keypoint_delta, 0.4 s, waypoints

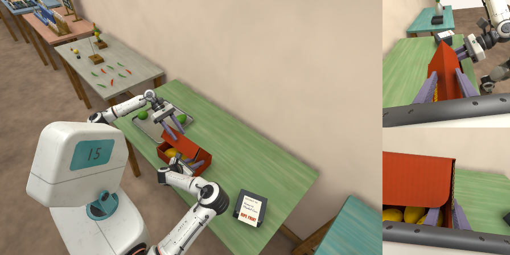R 45 925 645, 62 46 64, 70 4 -71, 29. L -63 830 740, 59 58 -57, -67 -4 -74, 52. Base. Camera 1046, 0 72 69, 100 0 0

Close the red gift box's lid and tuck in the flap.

R495466479467550479473546485 L499502501505503505498503499 B500500500
